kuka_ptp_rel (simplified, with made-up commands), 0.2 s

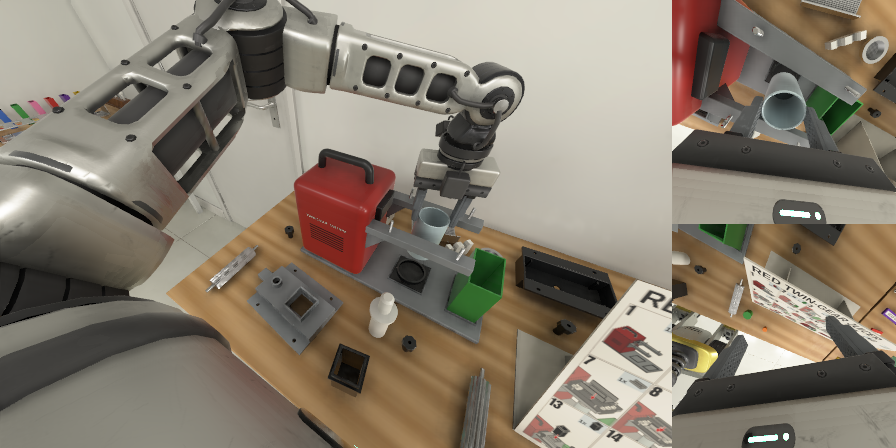R joints 145 60 -123 106 -62 98 1, 380 -300 358, 0 0 -100, 64 -77 0, 110. L joints 108 16 -109 84 -71 79 78, 475 43 218, 0 0 -100, 26 -97 0, 58. Torso joints 436. Base. Head 31 45. Camera 110 42 511, 61 36 -71, 52 -86 0

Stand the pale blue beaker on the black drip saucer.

R: PTP_REL {A1 -0.04, A2 0.11, A3 -0.05, A4 0.16, A5 -0.10, A6 -0.10, A7 0.04}
L: PTP_REL {A1 -4.53, A2 -0.63, A3 -2.64, A4 0.28, A5 -3.72, A6 -4.77, A7 1.10}
L: GRIP(47.9)
SET_torso({t1 1.0})
